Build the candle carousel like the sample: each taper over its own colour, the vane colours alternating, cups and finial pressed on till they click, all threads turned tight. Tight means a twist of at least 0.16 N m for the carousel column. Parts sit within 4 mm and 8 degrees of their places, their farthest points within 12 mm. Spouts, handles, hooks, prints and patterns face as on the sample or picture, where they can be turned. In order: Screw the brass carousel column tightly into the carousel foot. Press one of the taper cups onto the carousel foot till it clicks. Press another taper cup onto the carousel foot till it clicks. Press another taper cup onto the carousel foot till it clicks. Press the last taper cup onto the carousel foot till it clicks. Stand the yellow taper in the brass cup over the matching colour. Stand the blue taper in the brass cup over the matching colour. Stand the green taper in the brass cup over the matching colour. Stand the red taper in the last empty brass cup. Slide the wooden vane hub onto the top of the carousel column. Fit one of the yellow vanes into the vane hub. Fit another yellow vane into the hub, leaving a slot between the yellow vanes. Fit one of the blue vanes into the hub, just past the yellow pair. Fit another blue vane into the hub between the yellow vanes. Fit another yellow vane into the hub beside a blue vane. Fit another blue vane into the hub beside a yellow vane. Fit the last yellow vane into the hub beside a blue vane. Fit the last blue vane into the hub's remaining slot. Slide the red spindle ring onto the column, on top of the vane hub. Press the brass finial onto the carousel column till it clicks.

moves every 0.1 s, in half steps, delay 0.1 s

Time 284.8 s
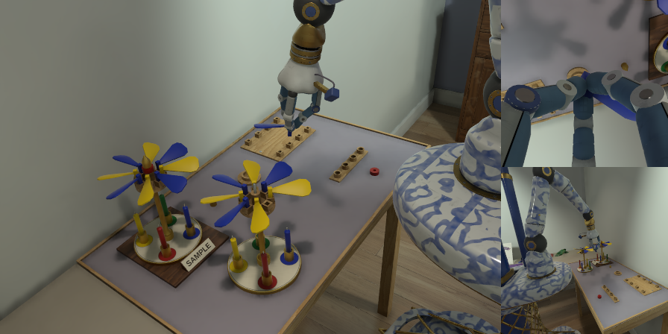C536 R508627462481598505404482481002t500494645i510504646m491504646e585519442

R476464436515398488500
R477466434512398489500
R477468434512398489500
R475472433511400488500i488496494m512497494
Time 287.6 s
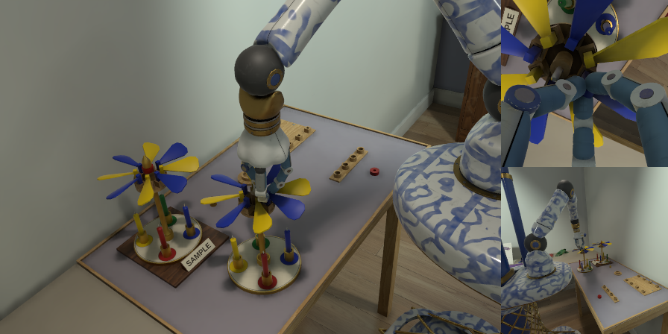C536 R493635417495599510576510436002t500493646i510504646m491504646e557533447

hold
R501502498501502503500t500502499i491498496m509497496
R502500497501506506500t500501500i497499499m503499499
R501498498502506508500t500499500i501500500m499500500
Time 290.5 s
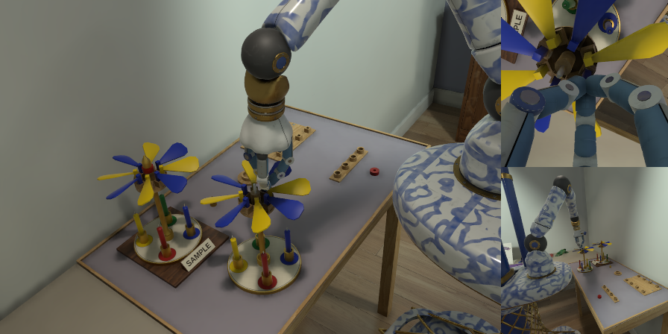C536 R494629419492599507574511434000t500495647i507505646m494505647e562529448

R556486593498502499500t500489500i508504500m492504499
R566504607497510498500t500480499i515508500m484508499
R568520610497520498500i515509501m484509500
R566534607495534497500t500488500
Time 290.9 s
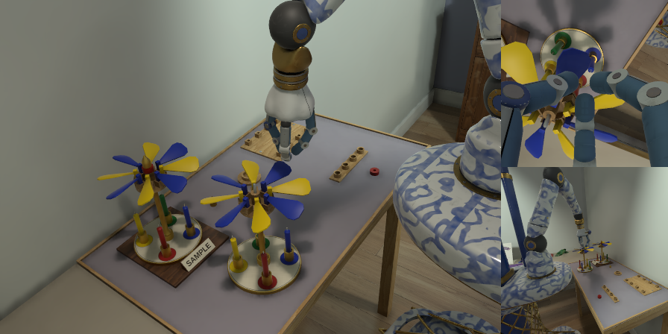C536 R507628439492600506571510430019t500481646i515509646m486508646e578523449

R570546604495546497500
R570556597495552497500
R570564593493552496500
R572570587494552494500
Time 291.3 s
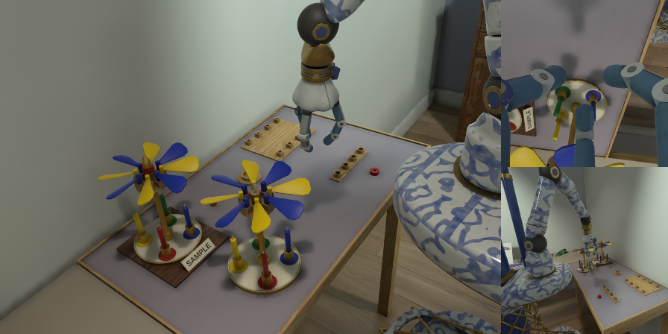C536 R522638461496600503543505410037t500474647i523513647m477513646e585522453

R572574579496550495500
R572576572498544496500
R575580567499536497500
R578584564501522498500
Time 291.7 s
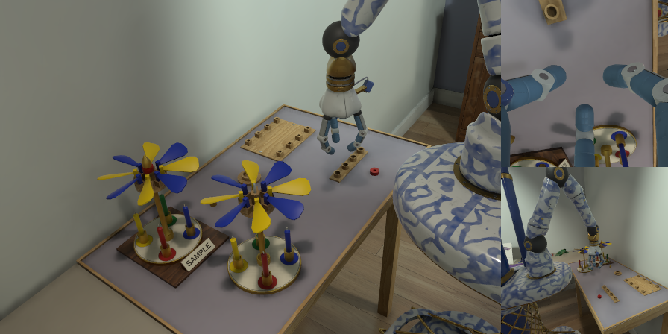C536 R538655478499600499509499400037t500474647i523513647m477513646e586527464

R581584559
R578580552
R576578544
R557558531
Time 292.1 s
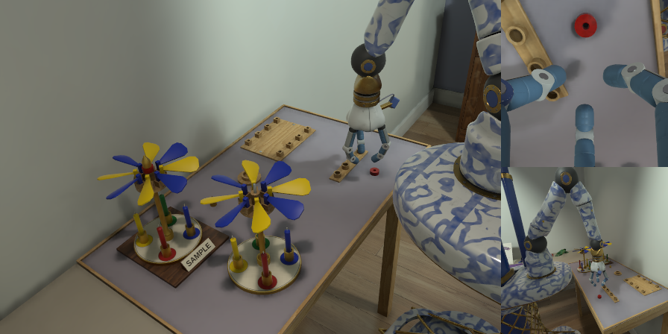C536 R555673490499600499503499400037t500474647i523513647m477513646e587535477

R537538520
R518518509
hold
hold
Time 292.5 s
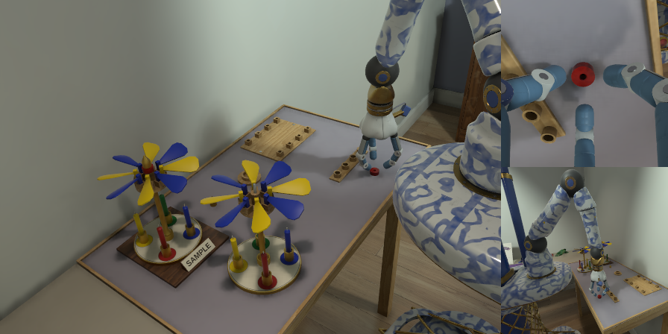C536 R562681494500600500503500400037t500474647i523513647m477513646e586541483

hold
R499514502
R496528502
R494530501
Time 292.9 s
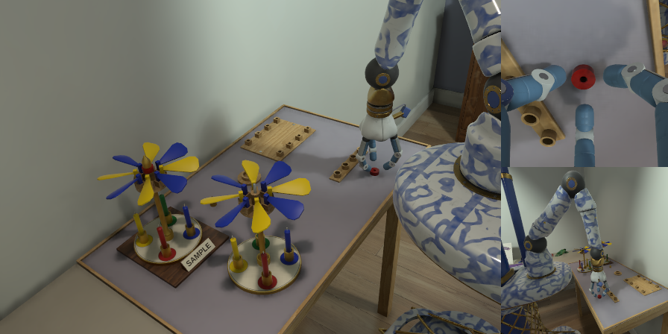C536 R562683494500600500503500400037t500474647i523513647m477513646e584541483

R497522501
R500512500
hold
hold
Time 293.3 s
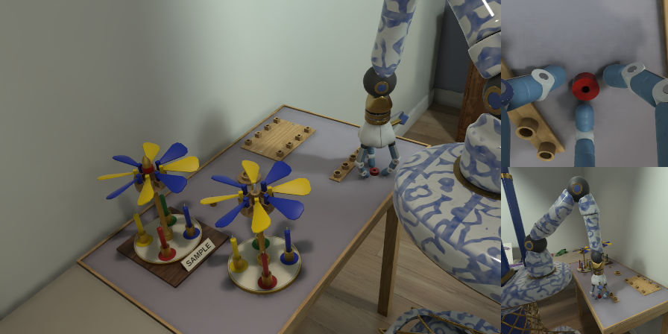C536 R562687494500600500503500400037t500474647i523513647m477513646e579545484

R500500500t500503500i497499500m502499500
Rt500508500i493496500m507496500
Rt500505500i496498500m503498500
Rt500504499i494496498m506496498
Rt500508497i490494496m510494496
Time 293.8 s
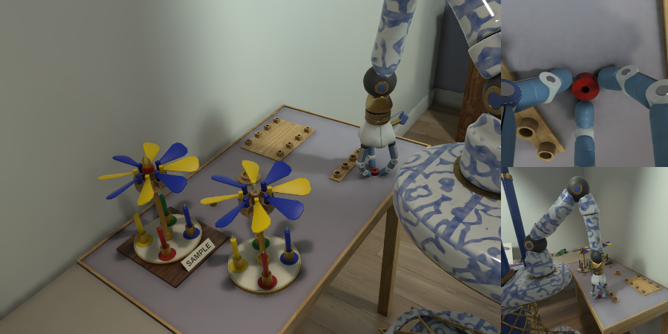C536 R562687494500600500503500400027t500479647i519511647m481511646e579545484

Rt500510496i487492494m513493494
hold
hold
hold
Ri491496496m510494496
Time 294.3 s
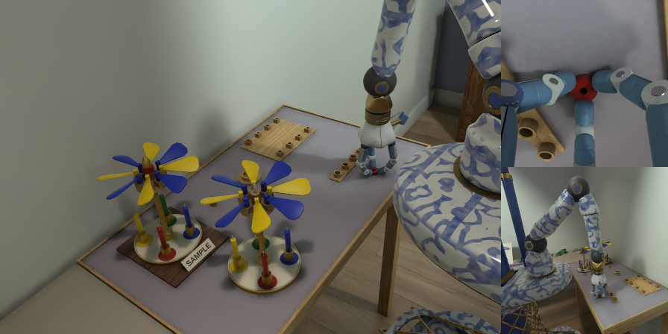C536 R562687494500600500503500400018t500483645i515508645m485509645e579545484

hold
hold
R495490497
R487476491
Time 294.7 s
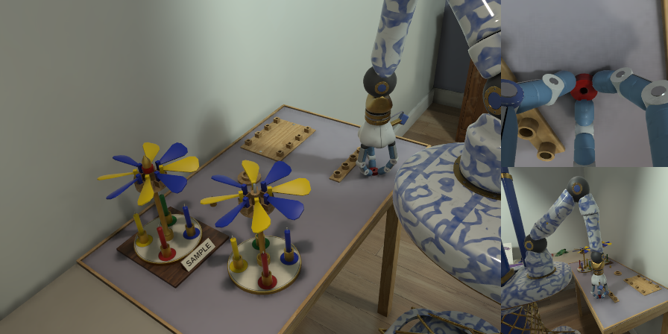C536 R562687494500600500503500400018t500483645i515508645m485508646e579545484

R470456477
R451442462
R437428451
R432422443498502499500
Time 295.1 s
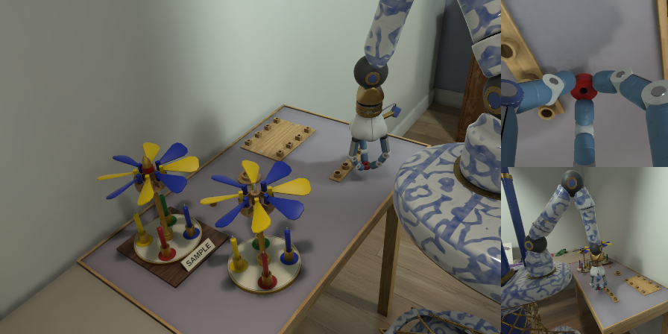C536 R553676488500600501503501400018t500483645i515508645m485508646e581539479

R430418439
R427418437
R428420435499502502500
R429420433
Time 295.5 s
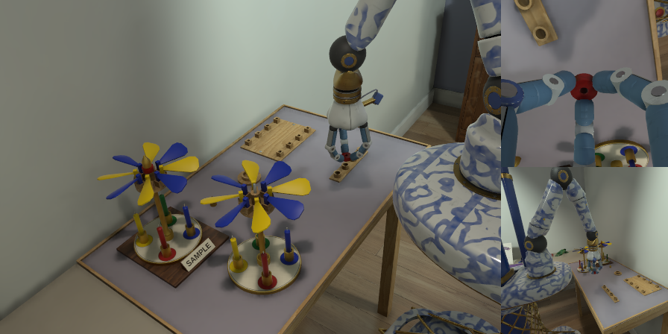C536 R538658475500600501502501400018t500483645i514508645m485508646e582529466

R433420431498502499500
R430422429
R430426424497502501500
R430430422m510494494
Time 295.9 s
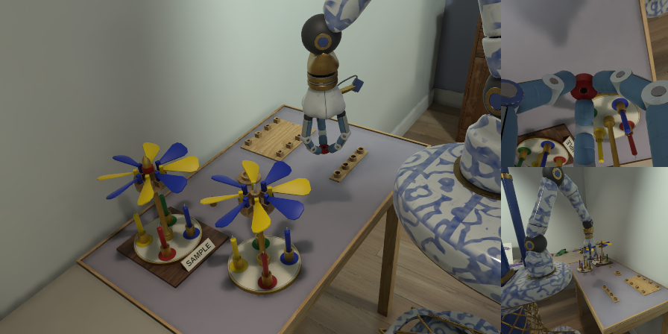C536 R523641460501600501501501400018t500483645i514508645m485508646e582523454

R428436421499502502500
R424444416
R422454412
R419468412
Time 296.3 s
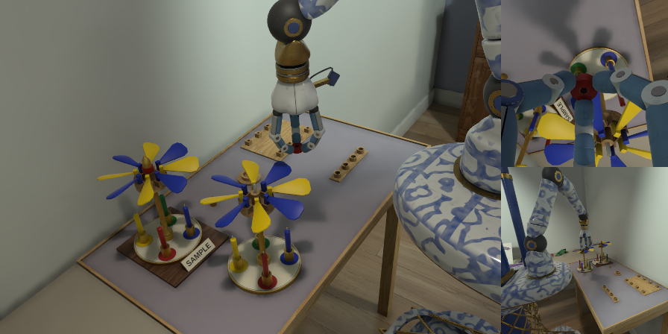C536 R507628442500600501500501400018t500483645i514508645m485508645e578522448

R420484418
R425496426499502502500
R442504447
R463506468
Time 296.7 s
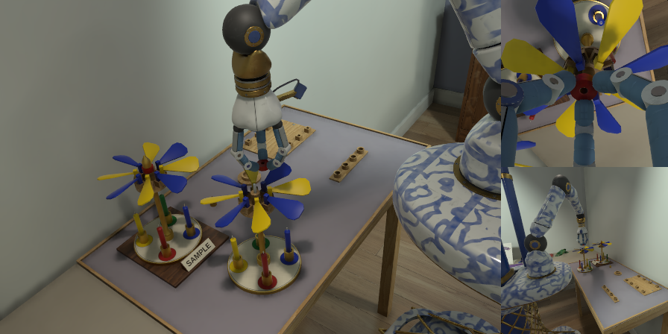C536 R491625424501600500499500400018t500483645i514508645m485508645e563528447

R483504486
hold
hold
hold
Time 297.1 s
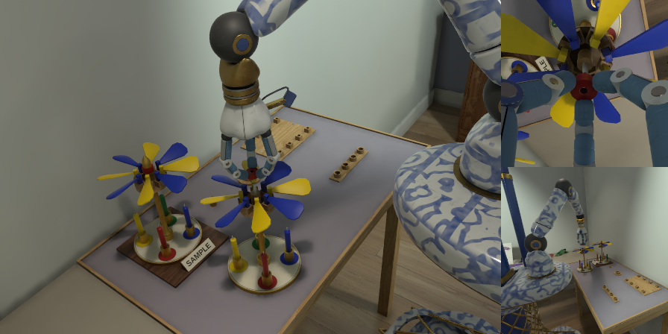C536 R487626422500600500499500400018t500483645i514508645m485508645e558531446

R501514498
R501528498
R501526498
R500518500
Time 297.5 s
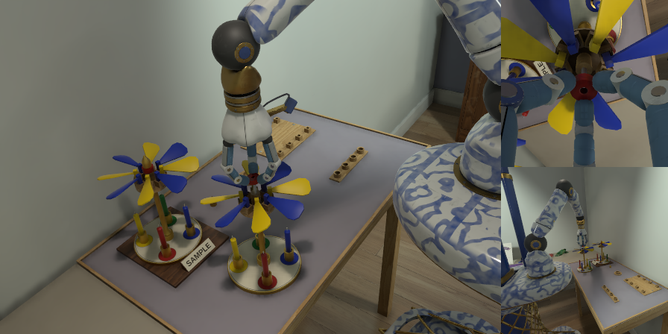C536 R488630421500600500499500400018t500483645i514508645m485508645e557532446

R502518501
R502520501
R500518500
R500516500
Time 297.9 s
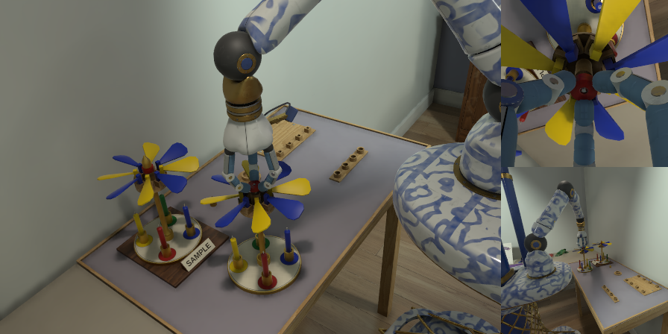C536 R488634421500600500499500400018t500483645i514508645m485508645e555533447

hold
R500502500
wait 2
Rt500503499i495498498m506497497
Rt500501500i499500500m501500500
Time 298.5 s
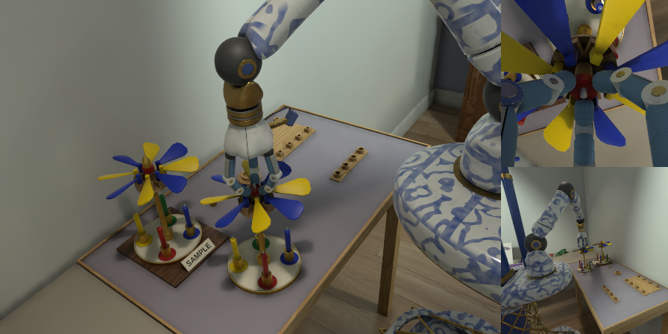C536 R488635421500600500499500400018t500483645i515508645m485508645e554534447

Rt500499500i501500500m499500500
Rt500498500i502501500m499501500
Rt500497500i502501500m498501500
Rt500497500i503502500m498501500
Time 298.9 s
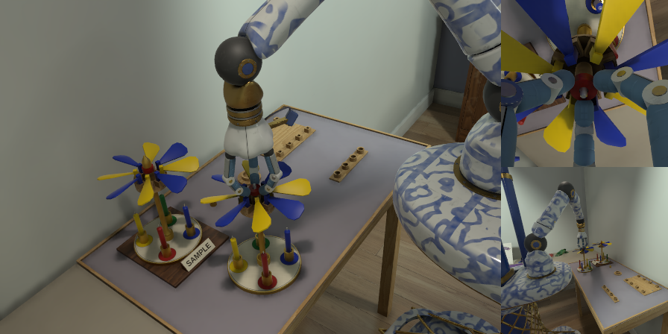C536 R488635421500600500499500400021t500481646i516509645m484509646e555534447

Rt500493500i506504500m495503500
Rt500492501i508505501m495504501
Rt500491501i509506502m494504501
Rt500491502i508506503m494504502
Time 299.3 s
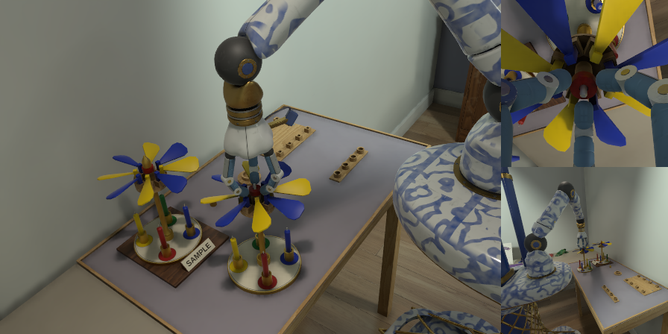C536 R488635421500600500499500400027t500478645i519510644m481510645e555534447

Rt500491502i508506503m495504501
Rt500491503i508506503m499501501
R501500503t500491503m501500500
R501498503i509506504m502499500
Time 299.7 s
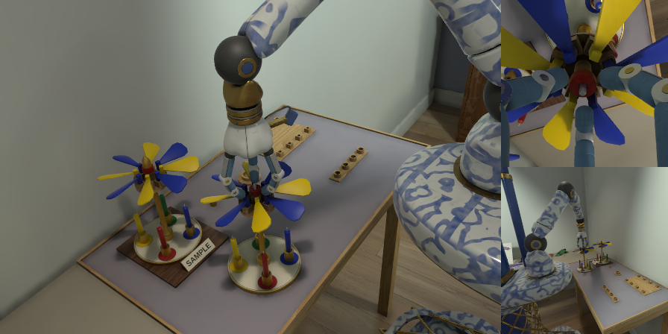C536 R488635421500600500499500400035t500476645i521511645m475514647e555534447

Rt500491503i509506503
Ri507504503
Rt500502500i504503502
Rt500505499i503502502
